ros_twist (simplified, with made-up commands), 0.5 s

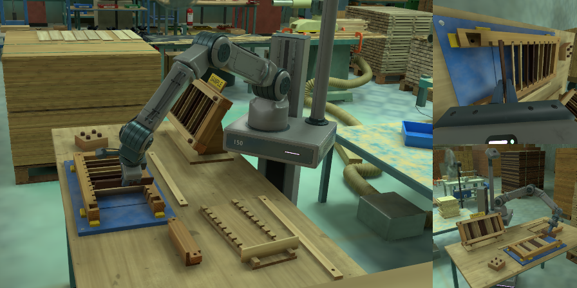R 597 -258 116, -37 -44 -82, -58 -58 57, 6. Base. Camera 1730 534 754, -86 -38 -35, -42 91 4

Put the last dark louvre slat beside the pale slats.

twist: {linear: {x: -0.009, y: -0.020, z: -0.023}, angular: {x: -0.02, y: 0.01, z: -0.01}}
gripper: {position: 0.000}
cmd_vel: {linear: {x: 0.000, y: 0.000}, angular: {z: 0.000}}
